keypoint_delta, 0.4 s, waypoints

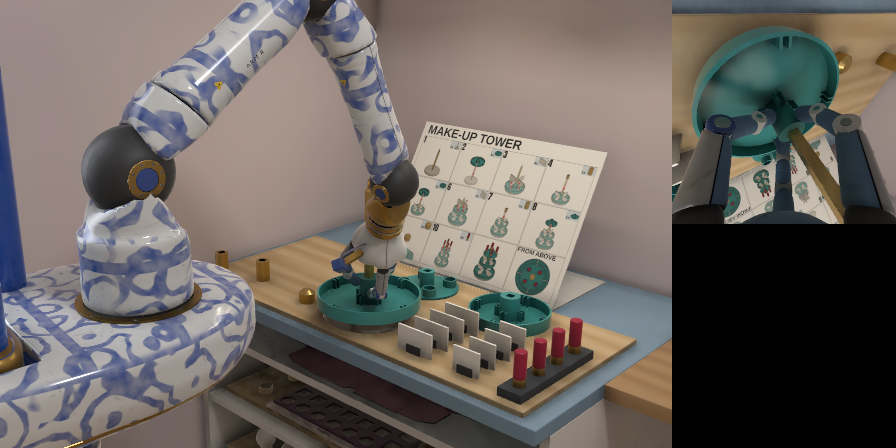R 56 555 1388, -12 85 51, -19 -52 83, 29, tips 0 -19 144, 21 11 145, -22 11 145. Camera 626, 0 31 95, 100 0 0

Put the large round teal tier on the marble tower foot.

R500501500502504493498496507t500493500i504503500m495503500
